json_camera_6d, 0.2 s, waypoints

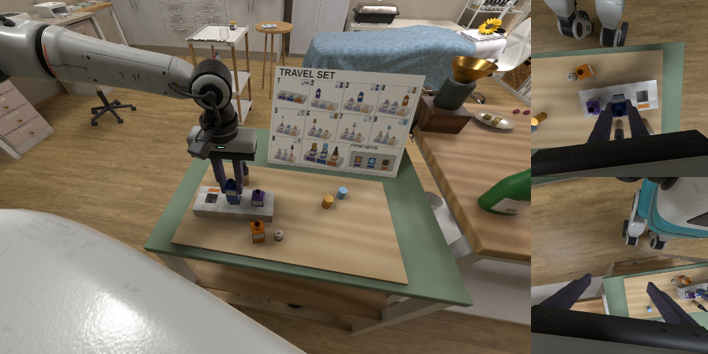R 303 88 133, 0 67 74, -89 -34 30, 128. L -84 27 523, 0 67 74, -100 -7 6, 29. Base. Head 27 48. Camera 506, 0 -67 -74
{"right": {"position": [0.303, 0.088, 0.133], "rotation": [-0.455, 0.663, -0.594, -0.891, -0.339, 0.303], "gripper": 0.128}, "left": {"position": [-0.084, 0.027, 0.523], "rotation": [-0.091, 0.740, -0.666, -0.996, -0.067, 0.062], "gripper": 0.029}, "base": [0.000, 0.000, 0.000], "head": [0.471, 0.839]}

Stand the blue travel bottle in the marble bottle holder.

{"right": {"position": [0.303, 0.088, 0.133], "rotation": [-0.455, 0.663, -0.595, -0.891, -0.339, 0.303], "gripper": 0.128}, "left": {"position": [-0.083, 0.037, 0.533], "rotation": [-0.091, 0.740, -0.666, -0.996, -0.067, 0.061], "gripper": 0.000}, "base": [0.000, 0.000, 0.000], "head": [0.470, 0.839]}
